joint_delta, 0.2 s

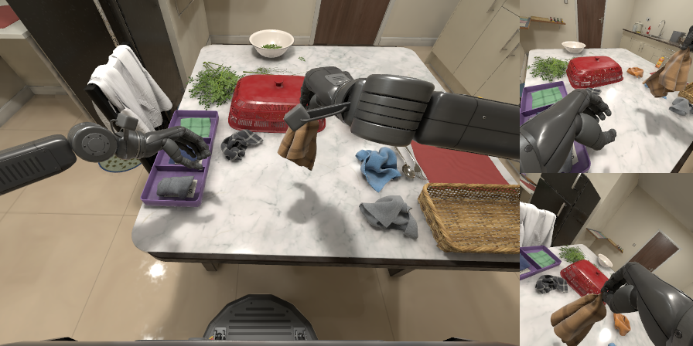R joints 87 46 -77 133 35 -81 74, 463 -97 341, 41 9 -91, 89 19 42, 0, tips 12 50 120, 18 59 126, 4 52 124, -13 50 122, -28 52 110. L joints 72 66 -86 111 101 -27 31, 446 147 204, -18 -68 -71, -97 25 0, 26, tips 15 -27 124, 21 -68 125, 4 -68 125, -12 -68 122, -28 -70 109. Torso joints 319. Base. Head 0 52. Camera 76 1 642, 60 0 -80, 0 -100 0

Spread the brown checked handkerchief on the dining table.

R499500500498500503499500t507520490i501480492m501495497r500500500l500500500 L500499500497502499499499t500500500i500500500m500500500r500500500l500500500 B460500501 E499499
